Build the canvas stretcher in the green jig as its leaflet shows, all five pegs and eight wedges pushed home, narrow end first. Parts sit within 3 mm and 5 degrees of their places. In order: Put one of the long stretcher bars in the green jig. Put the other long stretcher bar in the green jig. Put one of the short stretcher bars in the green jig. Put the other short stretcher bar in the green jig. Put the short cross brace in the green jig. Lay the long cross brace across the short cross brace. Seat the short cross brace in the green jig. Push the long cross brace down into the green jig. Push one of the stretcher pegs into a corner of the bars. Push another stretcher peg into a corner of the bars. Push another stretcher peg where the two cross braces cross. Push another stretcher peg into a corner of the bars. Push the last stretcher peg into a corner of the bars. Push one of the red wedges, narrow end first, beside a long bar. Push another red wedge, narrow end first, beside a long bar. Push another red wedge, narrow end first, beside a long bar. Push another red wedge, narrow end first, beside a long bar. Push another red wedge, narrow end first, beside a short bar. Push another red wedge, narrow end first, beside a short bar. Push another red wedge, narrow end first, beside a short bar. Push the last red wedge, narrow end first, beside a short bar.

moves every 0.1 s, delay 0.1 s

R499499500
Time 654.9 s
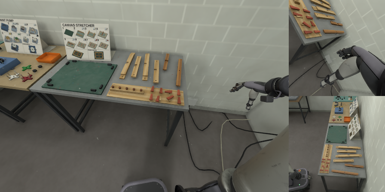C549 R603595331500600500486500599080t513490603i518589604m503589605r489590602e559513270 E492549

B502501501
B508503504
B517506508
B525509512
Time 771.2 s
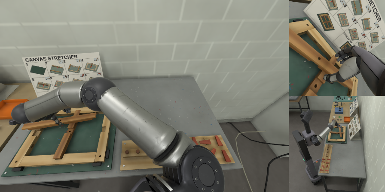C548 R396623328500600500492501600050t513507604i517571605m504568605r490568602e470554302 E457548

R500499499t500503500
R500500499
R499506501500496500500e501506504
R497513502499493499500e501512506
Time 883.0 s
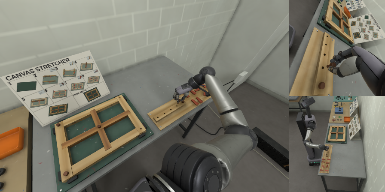C548 R549625358499600500400499494008t513527604i521546606m505549605r492535547e583598291 E457548

hold
hold
R491500501e497503504
R481500503
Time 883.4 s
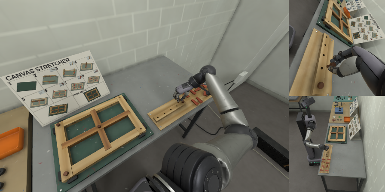C548 R549625358499600500400499494008t513527604i521546606m505549605r492536547e583598291 E457548

R463500506500500499500
R445499509
R429499512501500499500
R419500513
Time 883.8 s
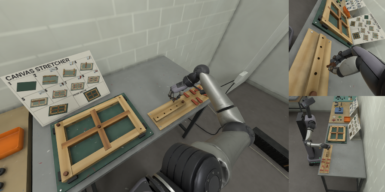C548 R540625359500600500400500494008t513527604i521546606m505549605r492536547e581598294 E457548

R413500514
R410500514501500500500
R410500514
R411500514501501500500
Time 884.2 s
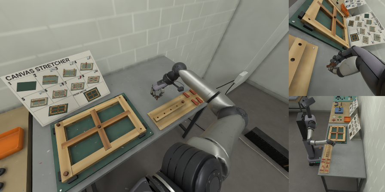C548 R510625364501600501400501494008t514527604i521546606m505549605r492536547e574581310 E457548

R412500515502501499500
R412501515
R412501514
R414502513
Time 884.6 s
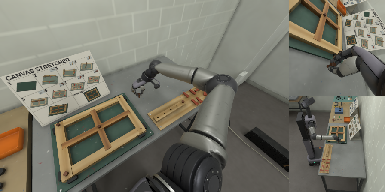C548 R483625370503600502400503494008t514527604i521546606m505549605r492536547e553560324 E457548

R427504510
R443506506501500501500
R464511503
R480514501
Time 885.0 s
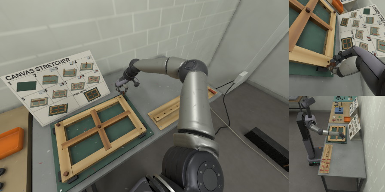C548 R464626373503600502400503494008t514527604i521546606m505549605r492536547e537557329 E457548

R491512500
hold
hold
Rt500509497
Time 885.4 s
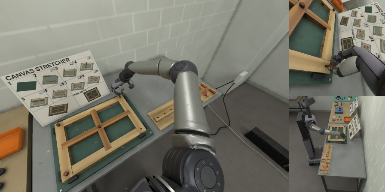C548 R458630373503600502400503494008t514527604i521546606m505549605r492536547e532559330 E457548

hold
hold
hold
R500499498
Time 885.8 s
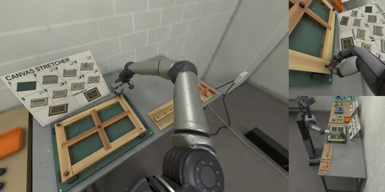C548 R458630373502600503400503494008t513527604i521546606m505549605r492536547e532559330 E457548

R501499498
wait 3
R500499498
R500500497501500501500
R500501497
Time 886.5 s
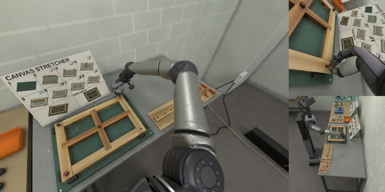C548 R458630373502600503400502494008t513527604i521546606m505549605r492536547e532559330 E457548

R500502498
R500503498
R500504498
R500503499
